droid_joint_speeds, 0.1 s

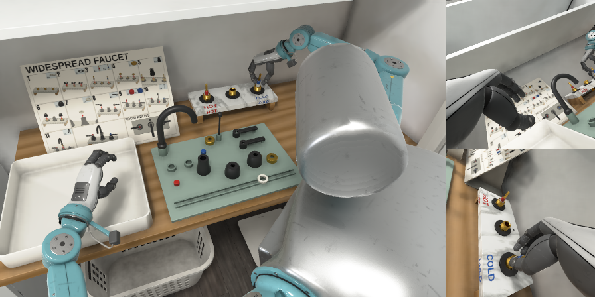R joints 86 87 -67 90 95 -56 -10, 528 -523 119, 9 -1 -100, 98 20 9, 16, tips 15 31 124, 22 60 124, 2 65 125. L joints 49 42 -34 98 126 -29 -57, 588 109 148, 35 -78 -52, -37 39 -84, 40, tips 15 -19 124, 21 -75 125, 4 -74 125. Torso joints 229. Base. Camera 81 375 709, 40 -60 -69, -82 -57 2

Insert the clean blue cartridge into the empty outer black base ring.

[-0.03, 0.20, 0.07, 1.10, -0.93, -0.21, 1.68, 0.53, 0.000, -0.020, 0.005, 0.000, 0.000, 0.000, 0.010, 0.019, 0.006, 0.00, 0.00, 0.01, -0.01, 0.00, -0.01, -0.01, 0.58, 0.000, 0.000, 0.000, 0.000, 0.000, 0.000, 0.000, 0.000, 0.000, 0.000, 0.000, 0.000, 0.00]
